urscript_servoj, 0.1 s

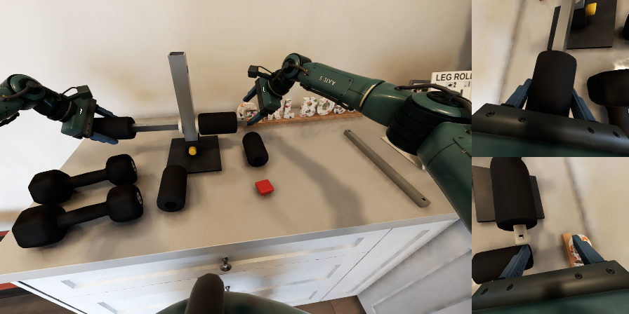R joints 91 25 -89 50 -72 55 -78, 709 -126 141, 43 49 -75, 87 0 50, 84. L joints 89 46 -88 56 -64 59 -95, 671 306 120, 44 -47 -76, -86 1 -50, 69. Torso joints 418. Base. Head -7 40. Camera 114 -10 442, 76 -9 -64, -12 -99 0
servoj([1.5945, 0.4321, -1.5508, 0.8778, -1.2510, 0.9556, -1.3600]) # right
rq_move(60) # right
servoj([1.5562, 0.8001, -1.5428, 0.9798, -1.1238, 1.0346, -1.6617]) # left
rq_move(95) # left
set_torso([0.418])
set_base([0.000, 0.000, 0.0000])
set_head([-0.1201, 0.6988])

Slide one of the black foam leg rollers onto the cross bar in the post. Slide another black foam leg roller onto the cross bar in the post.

servoj([1.5955, 0.4299, -1.5500, 0.8735, -1.2501, 0.9575, -1.3619]) # right
servoj([1.5760, 0.7944, -1.5920, 1.0368, -1.1184, 0.9831, -1.5989]) # left
rq_move(118) # left
set_base([0.000, 0.000, 0.0001])
